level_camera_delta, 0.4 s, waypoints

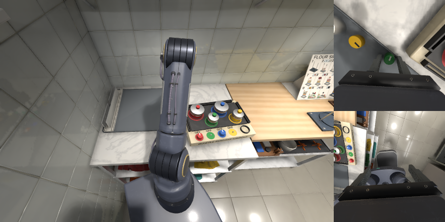R 398 254 -1, 0 100 0, 37 0 -93, 110. L 42 692 571, 0 100 0, 62 0 -78, 44. Base. Head 68 52. Camera 717, 0 79 61, 100 0 0

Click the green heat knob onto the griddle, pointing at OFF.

R500500500 L500500500500500500482 B500500500 E499500
